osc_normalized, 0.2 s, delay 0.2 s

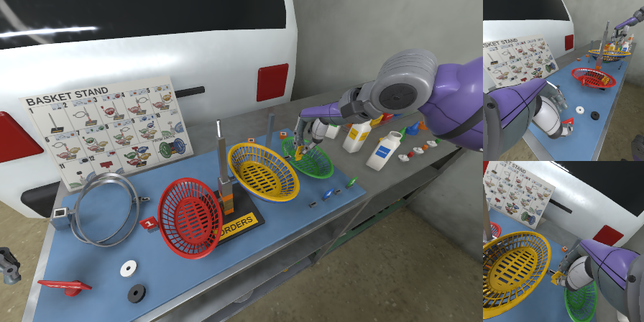R 497 -235 982, -2 13 -99, 97 24 2, 0, tips 15 40 124, 24 54 125, 7 53 125, -10 42 56. L 308 333 946, -17 -47 -87, -94 34 0, 30, tips 15 -24 124, 23 -69 125, 6 -70 125, -10 -40 66. Base. Head -11 44. Camera 180 -16 1272, 71 -14 -69, -19 -98 0

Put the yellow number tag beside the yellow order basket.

[0.025, 0.026, -0.005, -0.036, -0.018, 0.014, 1.00, 0.000, 0.000, 0.000, 0.000, 0.000, 0.000, 0.000, 0.000, 0.000, 0.000, 0.000, 0.000, 0.000, 0.000, 0.000, 0.000, 0.000, 0.000, 0.36, 0.000, 0.000, 0.000, 0.000, 0.000, 0.000, 0.000, 0.000, 0.000, 0.000, 0.000, 0.000, 0.000, 0.000, 0.000, 0.000, 0.000]
